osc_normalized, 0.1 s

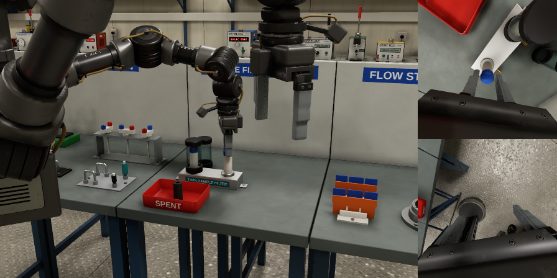R 467 -427 399, 0 0 -100, 0 -100 0, 110. L 652 210 118, 0 0 -100, 28 96 0, 36. Base. Camera 126 -1021 591, 33 89 -31, 93 -36 -2

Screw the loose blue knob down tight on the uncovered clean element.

[0.000, 0.000, 0.000, 0.000, 0.000, 0.000, -1.00, 0.002, -0.002, 0.003, -0.001, -0.002, 0.358, 0.35, 0.000, 0.000, 0.000]
